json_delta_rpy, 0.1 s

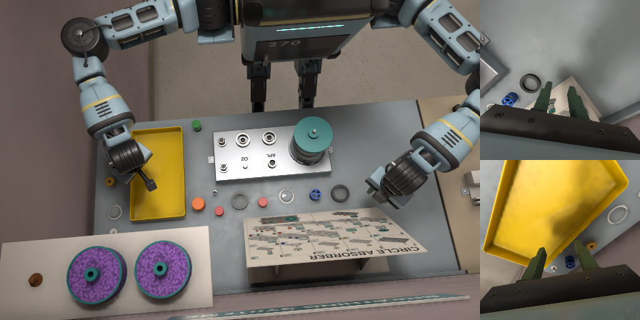R 400 -519 88, -16 -17 -97, 76 -65 -1, 55. L 540 184 92, 0 0 -100, 77 64 0, 31. Base. Camera 736 -205 1133, -31 0 -95, 7 100 -2

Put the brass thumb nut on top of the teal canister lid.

{"right": {"position": {"x": 1.3, "y": -21.7, "z": -6.6}, "rotation": {"roll": -0.2, "pitch": 0.1, "yaw": 0.0}}}
